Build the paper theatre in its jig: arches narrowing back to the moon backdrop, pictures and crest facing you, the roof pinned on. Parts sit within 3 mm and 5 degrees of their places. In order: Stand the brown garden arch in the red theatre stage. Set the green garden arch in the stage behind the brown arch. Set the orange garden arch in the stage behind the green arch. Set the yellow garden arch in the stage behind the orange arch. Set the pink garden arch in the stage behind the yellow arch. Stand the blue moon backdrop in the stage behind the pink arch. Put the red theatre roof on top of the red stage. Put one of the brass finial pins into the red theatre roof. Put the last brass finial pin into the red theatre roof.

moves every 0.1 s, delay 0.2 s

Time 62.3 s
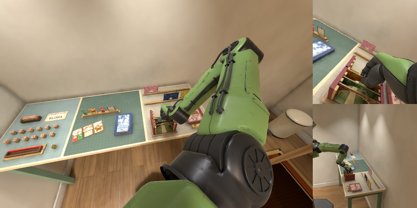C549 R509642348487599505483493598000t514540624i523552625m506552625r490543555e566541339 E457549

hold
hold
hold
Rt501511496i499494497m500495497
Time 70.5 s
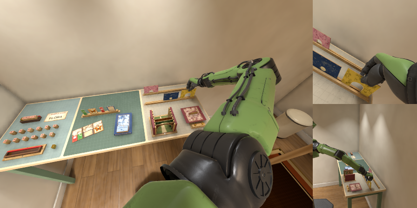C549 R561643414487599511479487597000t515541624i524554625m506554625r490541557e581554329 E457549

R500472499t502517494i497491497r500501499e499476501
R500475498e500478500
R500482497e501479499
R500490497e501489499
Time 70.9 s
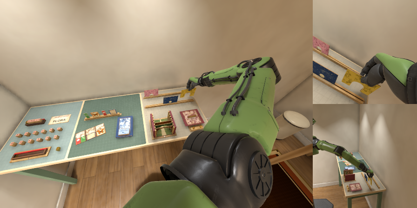C549 R561642414487599511479487597000t515541624i524553625m506554625r490543556e581553330 E457549

hold
hold
hold
hold
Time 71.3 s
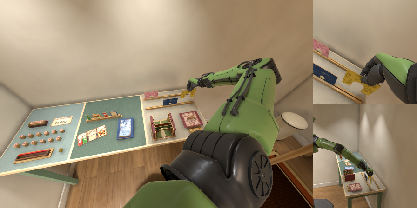C549 R561643413487599511479486597000t515541624i523554626m506554625r490543556e581553330 E457549

R498507493499499498500
R495515486498498496500
R487521479498498495500
R478521475498499495500
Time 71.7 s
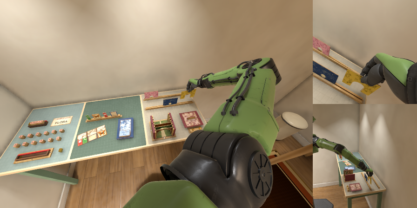C549 R560645412489599510478488597000t515541624i523554626m506554625r490543556e581553329 E457549

R466515473
R457507473501501500500
R452498475503502502500
R452492475504503502500
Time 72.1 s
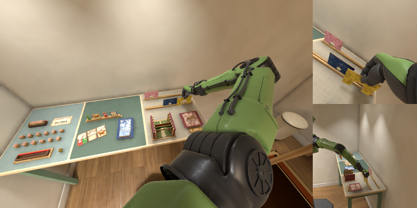C549 R549652401494600508477491597000t515541624i523554626m506554625r490543556e580552330 E457549

R453487475504502503500
R455483474504502503500
R458479472504502503500
R461477470504502504500
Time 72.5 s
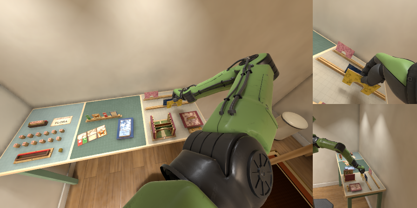C549 R529649390491599514481484597000t515541624i523554626m506554625r490543556e579550331 E457549

R465476467503501504500
R469476463503501503500
R474478459e488489507
R479482456e485488509
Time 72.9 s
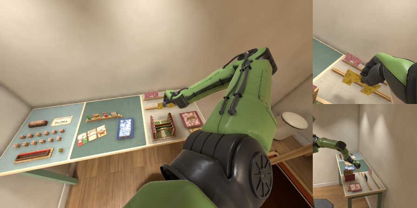C549 R513639377487597520484478596000t515541624i523554626m506554625r490543556e576547333 E457549

R488491457498499499500e483491510
R496500461496498497500e483494510
R501505471496498496500e485496508
R502505480497498497500e489498506
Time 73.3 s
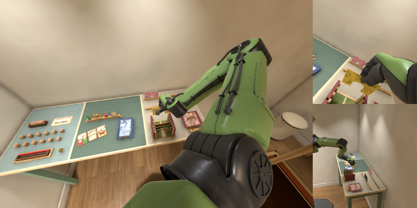C549 R506633359487597520484478596000t515541624i523554626m506554625r490543556e571542337 E457549

R501504489498499498500e493499503
R501502494e496500502
Re498500501
R500501499
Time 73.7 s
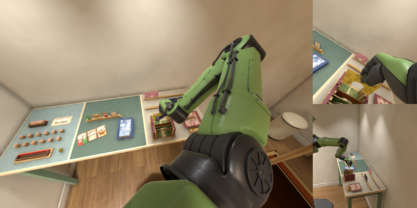C549 R507634351491598516481482597000t515541624i523554626m506554625r490543556e566540339 E457549

hold
hold
hold
R500502500t502517493i498490496m500494498
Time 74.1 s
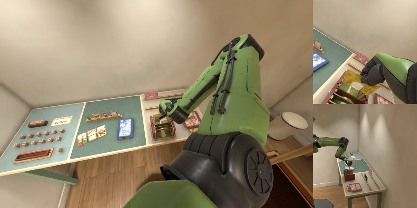C549 R507635351491598516481483597000t515541624i523554626m506554625r490543556e565540339 E457549

R501503500499499500500
R500505501498499500500
R500505501
R499504501499500500500
R498502500
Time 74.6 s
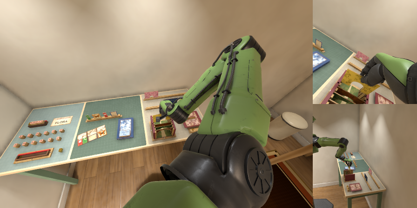C549 R507636351491599514480484597000t515541624i524553626m506554625r490543556e566541339 E457549

R498501500499500501500
R499502500
R500503501498500501500
R501506502497500502500
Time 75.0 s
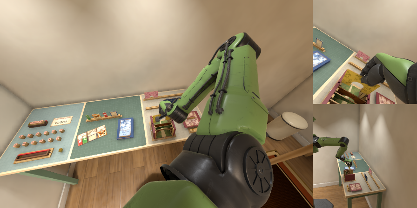C549 R507637351490599513480485597000t515541624i524553626m506554625r490543556e563540340 E457549

R503510504496500503500
R504512505495500503500
R503509503497500502500
hold
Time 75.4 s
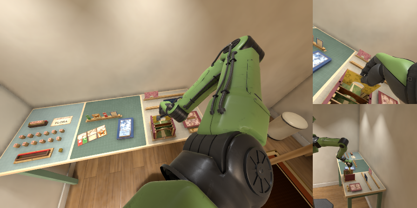C549 R507640352488599509481489598000t515541624i524553626m506554625r490543556e567542339 E457549

R499500500
hold
R500500500
R500505500e501506500
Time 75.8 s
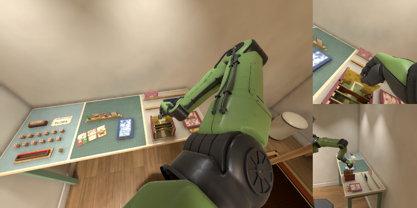C549 R508642353486599506481492598000t515541624i524553626m506554625r490543556e569543338 E457549

R500513500e501514500
R499521499e498519501
R499526499e494519503
R499528500e491519505
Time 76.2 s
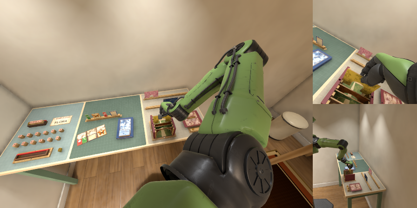C549 R508642353486599506481491598000t515541624i524553626m506554625r490543556e569543338 E457549

R499527500t503516493m499493496e494520503
R499522499e503524499
R500515499e510524495
hold
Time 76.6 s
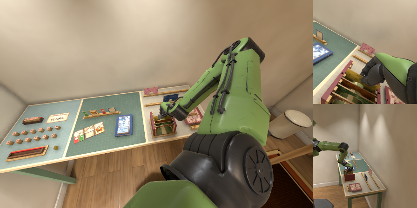C549 R508643353487599505481493598000t515541624i524553626m506554625r490543556e566542339 E457549

hold
hold
hold
hold
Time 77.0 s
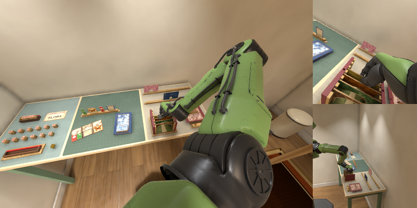C549 R508642353486599506481491598000t515541624i524553625m506553625r490543556e569543338 E457549

Rt502511496i498494497m500496498
Rt500503499i500498499m500499499
R499500500t500499500i500501500m500501500
Rt500498500i500502500m500502500
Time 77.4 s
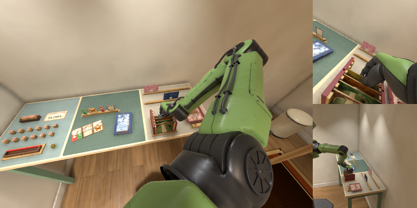C549 R508642353486599506481491598000t515541624i523553625m506553625r490543556e569543338 E457549

Rt500497500i500504500m500504500
R500500500t500495500i500506500m500505500r500500501
Rt500494500r500499505
Rt500493500r500497506
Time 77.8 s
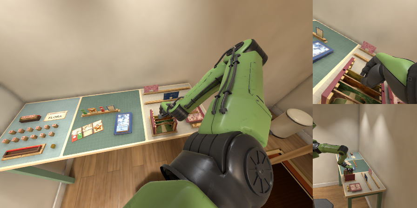C549 R508642353486599506481491598002t515539624i523556625m506556625r490543556e569543338 E457549

Rt500493501r500497507
Rt499492501r500499505
Rt499492502r500500504
R500500499t499491502
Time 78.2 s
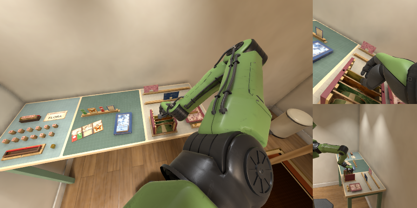C549 R508642353486599506481491598008t515537623i524560625m506560625r490540562e568543338 E457549

hold
R500500499t499490502
hold
Rt499490502
